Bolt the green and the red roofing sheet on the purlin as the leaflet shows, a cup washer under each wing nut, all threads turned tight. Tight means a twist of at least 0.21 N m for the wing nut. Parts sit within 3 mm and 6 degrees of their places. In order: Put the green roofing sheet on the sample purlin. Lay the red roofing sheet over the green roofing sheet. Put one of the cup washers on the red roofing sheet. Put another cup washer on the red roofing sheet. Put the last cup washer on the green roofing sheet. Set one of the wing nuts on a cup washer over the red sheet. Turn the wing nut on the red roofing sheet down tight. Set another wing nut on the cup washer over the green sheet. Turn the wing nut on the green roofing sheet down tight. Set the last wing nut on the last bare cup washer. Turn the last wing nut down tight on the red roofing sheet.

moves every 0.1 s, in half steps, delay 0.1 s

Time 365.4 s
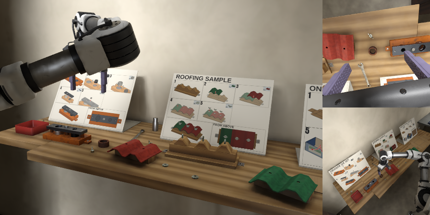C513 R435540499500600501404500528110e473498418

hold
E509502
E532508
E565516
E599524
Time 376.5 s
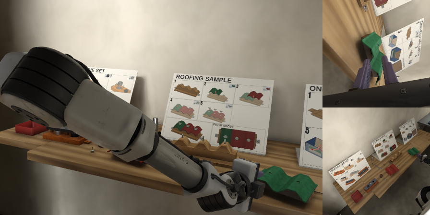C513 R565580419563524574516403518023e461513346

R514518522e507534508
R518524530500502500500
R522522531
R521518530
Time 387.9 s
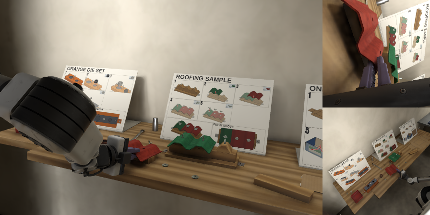C513 R482585471554523581512403519007e462523348

hold
R500470497506500498500
R500432500512500492500e488480484
R503418503512502492500e494466487
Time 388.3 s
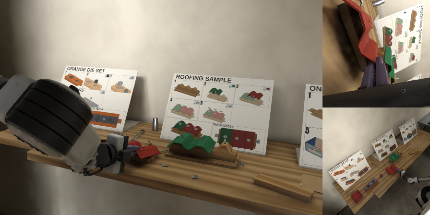C513 R482579471554517582509401514002e460522346

R504420507509500495500e499458496
R504436510
R504452510
R504474507
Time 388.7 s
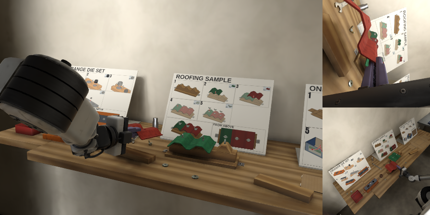C513 R483565473555513583507401510002e460513346

hold
hold
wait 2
R510500502e504492505
R528498505e509478513
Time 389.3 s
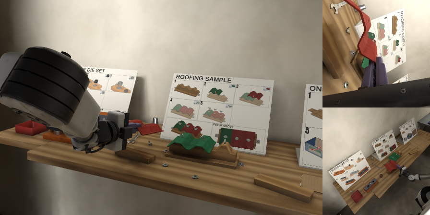C513 R483564473555512583507401510002e461512346

R549496508e513466521
R567494510502496499500e514460528
R583494513502494499500e515454529
R593494512502490499500e513464531
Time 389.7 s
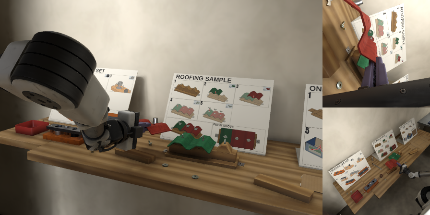C513 R495563475553511584506401510002e464504352

R594496511502488499500e512476526
R590498506500488500500e510492521
R585500503500488500500e509504513
R578502498502488499500e512512516
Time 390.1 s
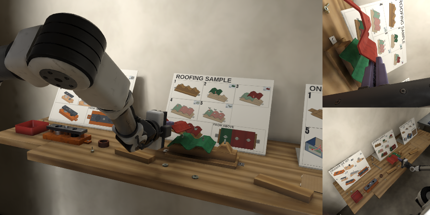C513 R516562477545511589504401510002e466502356

R574506497502490499500e513512518
R571508494500492500500
R572506491500492500500
R573506487501494502500e513518521
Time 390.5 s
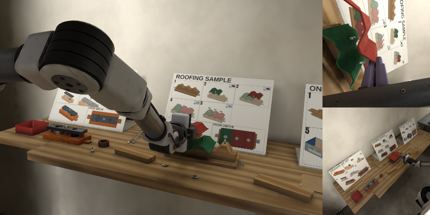C513 R530563476539510592503401510002e469504361

R575508485503496500500e512530516
R572508482e510532515
R564506482e508528512
R552506481e506524510
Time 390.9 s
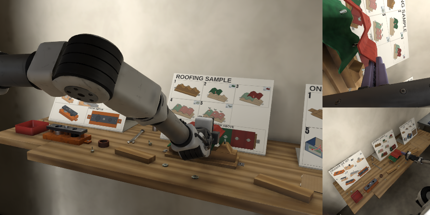C513 R545564473536509593503400509002e471510365

R539500484500502500500e504520505
R525500492
R513498497
hold
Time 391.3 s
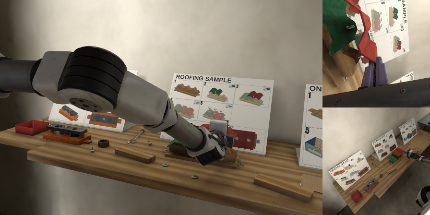C513 R553565470537510593503400509002e472512366

R502500499
hold
hold
R498502501
R498506501
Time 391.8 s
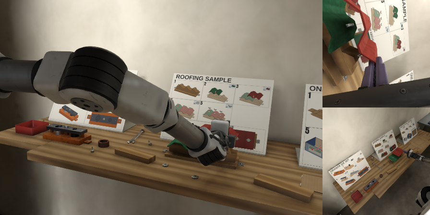C513 R553565470537510592503400509002e472512366

R500510503
R501512502
R501512502
R501512502
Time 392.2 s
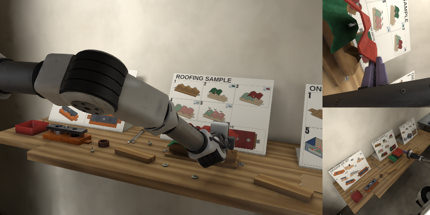C513 R553567471537509592503400509002e472514366

R500510503
R501510502
R501512502
R501512502
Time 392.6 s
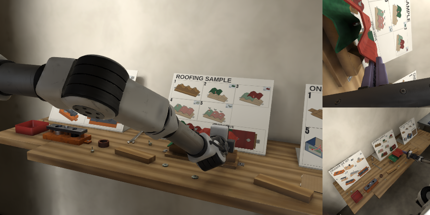C513 R553569471537509592503400509002e473516367

R500512503
R500510503
R500512503
R500512500
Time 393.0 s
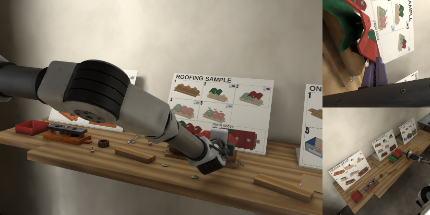C513 R553572472537509592503400509002e473518368

R500512500
R500510500503500500500
R500512500
R500512500
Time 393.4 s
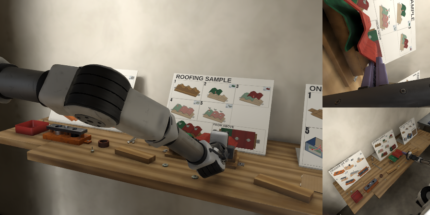C513 R553575472537509593503400508002e473521368

R500510500
R500510500
R500512500
R500514500
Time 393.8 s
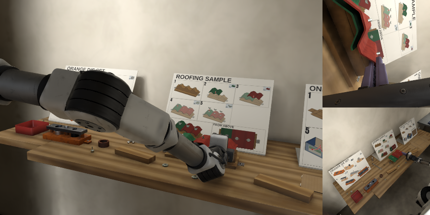C513 R553577472537508593503400507002e473523369

R500514500
R500498500
hold
R500498500
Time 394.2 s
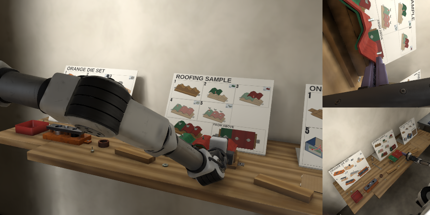C513 R553577472537508593503400507002e473523369

hold
hold
hold
R500502500498500501524
hold
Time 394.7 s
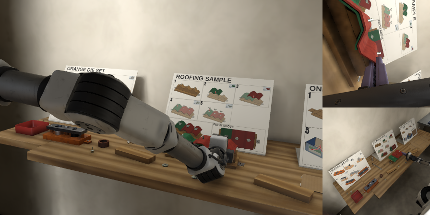C513 R553577472537508593503400508002e473523369

hold
hold
hold
hold
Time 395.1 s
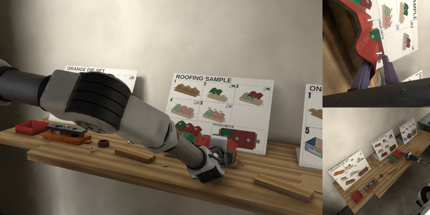C513 R553577472537509593503400508026e473522369

R490496477
R475490434
R470466420500500500508
R476434439e473434447
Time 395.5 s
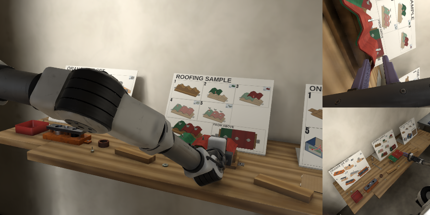C513 R549574461537509592504400508026e469518359

R487418469
R494424490
R499446498
R500474500
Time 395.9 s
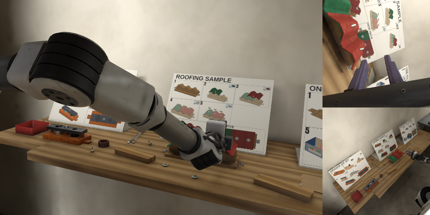C513 R547559457537509592504400508034e466506355

hold
hold
hold
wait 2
R498500501499498498500
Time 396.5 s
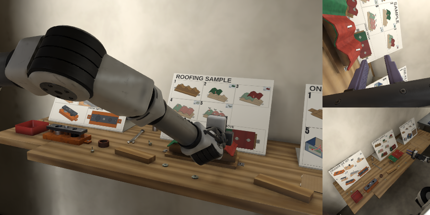C513 R547558457537509593503400508034e466505355

R497498505498496494500
R491494511495492485500
R483488517493488474500
R474484525490482464500
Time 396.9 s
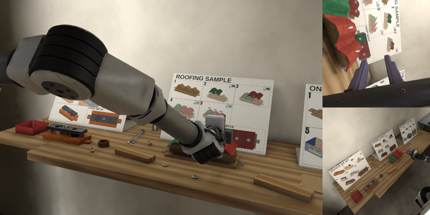C513 R545557459533508594492401512034e466505355

R465484530486474454500
R456482535484468442500e505494512
R451482538484464432500e505500509
R443484539484460427500
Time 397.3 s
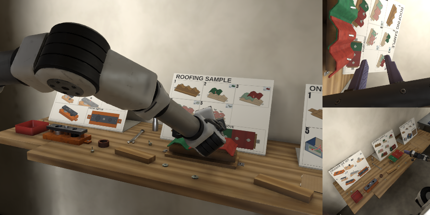C513 R537554466515510598451414516034e467504357

R437490534485454418500
R431496531484450411500
R429504525485444407500e507492518
R429512519488438404500e510498521
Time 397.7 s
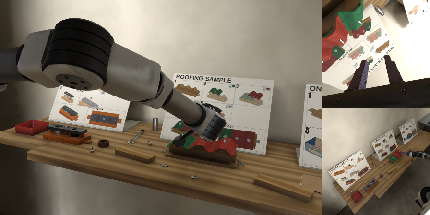C513 R521553473485523596405471492034e468502361

R434522509490434400500e510492523
R439526500492428399500e508490522
R450532488494424402500e508492522
R465538478494422405500e507486523
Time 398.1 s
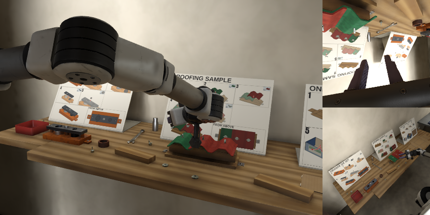C513 R510558473465545582419530449034e470501365

R479540470492420409500e507486523
R493538464492416414500e506490522
R506532461490416421500e507490523
R520528456488418428500e504490520
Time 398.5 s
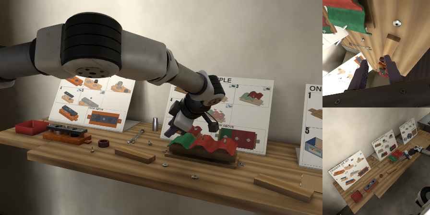C513 R508566465462577551501556417034e471498370

R532522454485420434500e504490520
R539514456483424441500e504490520
R544506459482430449500e503488519
R547500462482436455500e503490516
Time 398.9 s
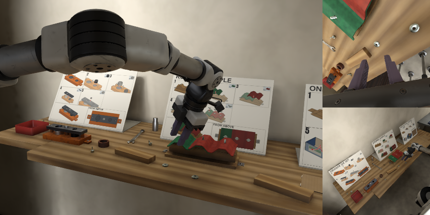C513 R515569457475593526558536427034e472497374

R546494465480442462500e502492514
R543488470481452469500e502492514
R538488477483460475500e502494511
R532488482487468479500e501494507
